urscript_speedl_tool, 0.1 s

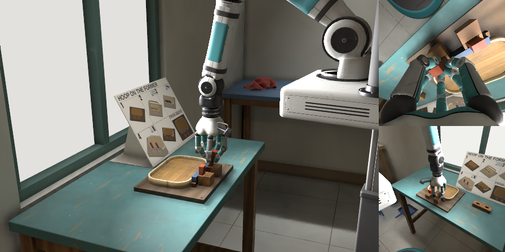R 67 505 1299, 0 100 1, -92 0 40, 3, tips 0 -17 149, 15 2 145, 4 4 140, -5 3 141, -17 -2 145. Camera 582, 0 29 96, 100 1 0

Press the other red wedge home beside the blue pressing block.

speedl(in_tool([0.002, -0.001, 0.052, 0.00, 0.00, 0.00]), a=5)
rq_move(248)
set_thumb([0.000, 0.000, 0.000])
set_index([0.000, 0.000, 0.000])
set_middle([0.000, 0.000, 0.000])
set_ring([0.000, 0.000, 0.000])
set_little([0.000, 0.000, 0.000])
